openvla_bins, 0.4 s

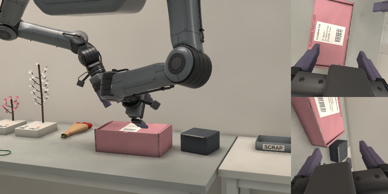R 2 57 1443, 35 37 86, 17 -93 33, 94. L -130 18 1581, 48 87 -4, -39 17 -91, 94. Base. Camera 486, -3 -99 -17

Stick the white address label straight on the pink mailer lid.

done
